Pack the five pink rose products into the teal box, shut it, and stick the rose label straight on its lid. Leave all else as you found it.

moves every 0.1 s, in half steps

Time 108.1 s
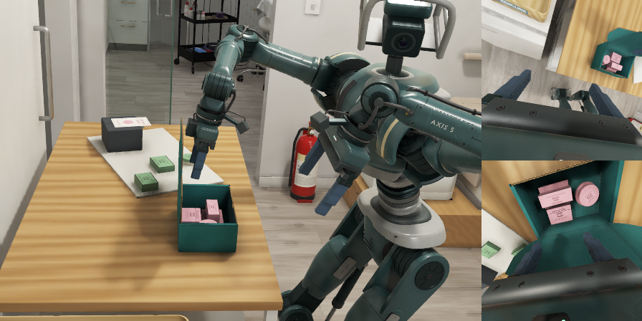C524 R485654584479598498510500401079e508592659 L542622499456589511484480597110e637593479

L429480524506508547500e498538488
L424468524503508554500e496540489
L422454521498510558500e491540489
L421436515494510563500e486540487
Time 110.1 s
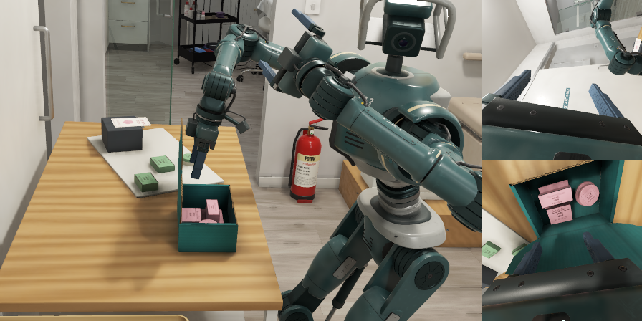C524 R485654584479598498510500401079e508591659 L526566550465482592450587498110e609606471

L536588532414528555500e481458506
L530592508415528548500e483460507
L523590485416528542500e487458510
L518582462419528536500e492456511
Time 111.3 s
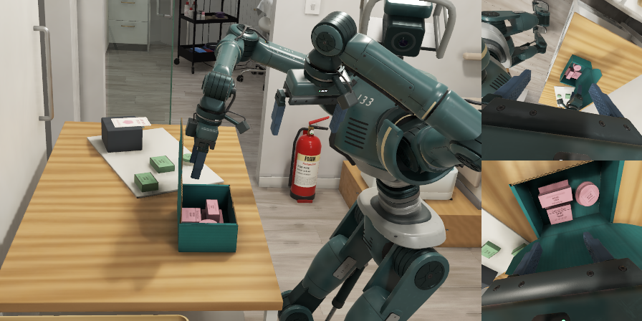C524 R485654584479598498510500401079e508591659 L540601521492594534404502474110e608582478

L522490437465504495500e511476512
L523488446468502493500e510480510
L520488454475502493500e508484509
L517488465481500495500
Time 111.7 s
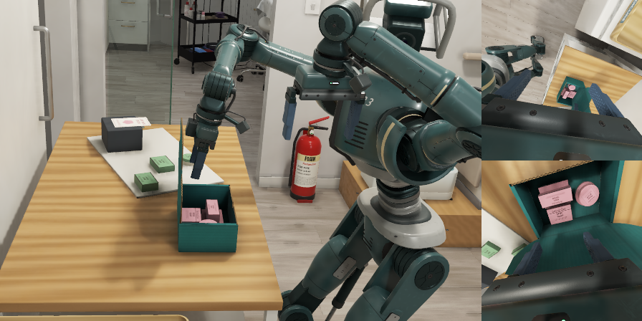C524 R485654584479598498510500401079e508591659 L545598507498600507403500477110e610577480

L513490474486500496500
L507494484492500498500
L503498494496500497500
L502500499
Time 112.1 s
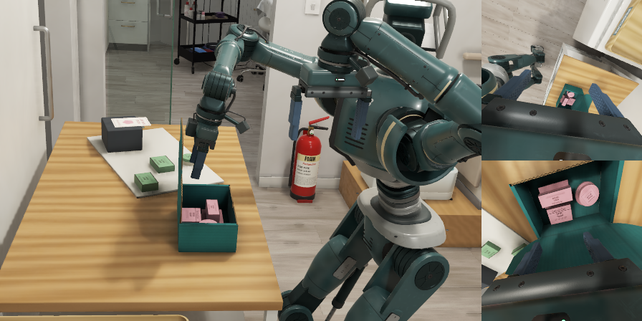C524 R485654584479598498510500401079e508592659 L547596503500600500403500476110e610577481

hold
hold
R501498502500502500460 L498502501500500500460
R504490507499508498460 L488508507500500500460
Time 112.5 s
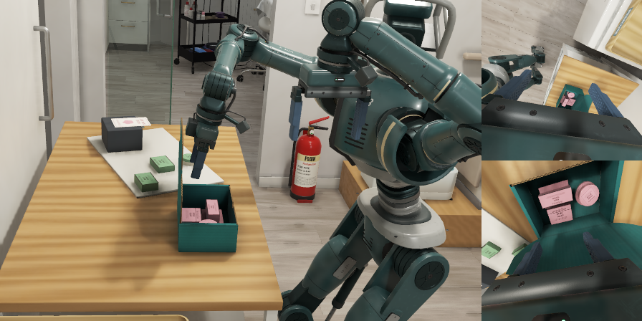C524 R485654585480598498509500400074e508591659 L547597503500600500403500476104e610577481

R507476517496516497460 L472514516500500500460e478498501
R512458530495530496461 L453524526500500500460
R516444541493542492500 L434534534500500500460
R518428552492554491500 L422542541500500500460
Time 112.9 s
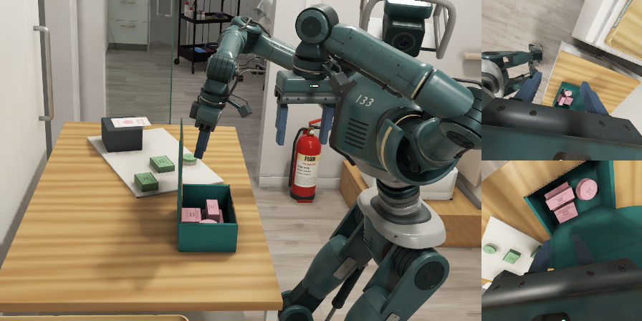C524 R488644592483599498484496401038e510587665 L535603509501600500403501477068e603574482

R516418565491562489500 L417546544501500502460
R502420577491566489500 L415548545501500502467
R484430582492568491500 L415550545
R452456573496568489500 L415552545e428486536
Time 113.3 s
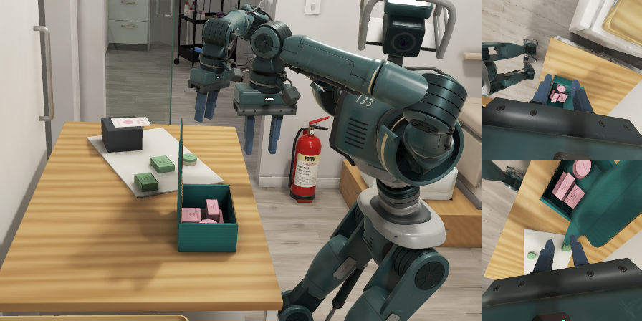C524 R487627608490599498438492422030e515581679 L517614519501600500403501477032e588571488

R421480556496568489500 L415552545
R406502528499568489500 L414552543
R403512504500564491500 L414552543501498502500
R421518489501554493500 L414550543
